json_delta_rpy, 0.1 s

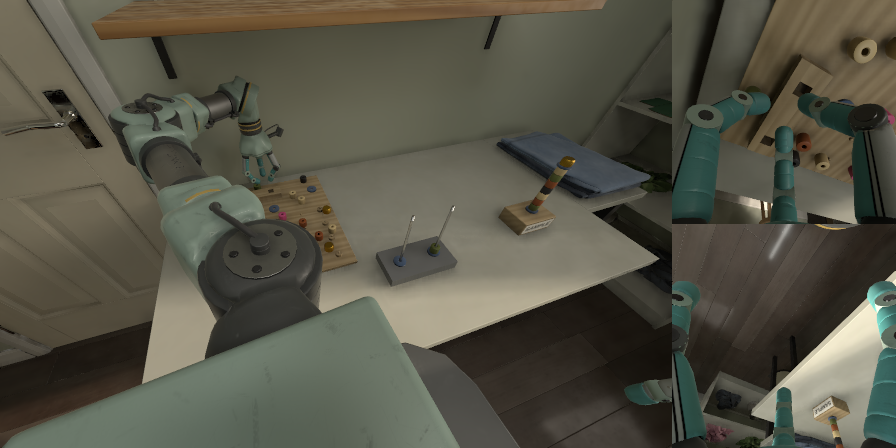R 450 -34 227, 0 0 -100, 0 100 0, 142, tips 0 -82 147, 71 41 147, -71 41 147. L 98 782 76, 0 -1 -100, 82 -57 1, 29, tips 0 22 147, 20 -11 147, -19 -11 146. Base. Head 67 46. Camera 54 78 551, 27 64 -72, 92 -38 0

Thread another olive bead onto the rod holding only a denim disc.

{"left": {"position": {"x": -3.1, "y": 4.2, "z": -2.5}}}
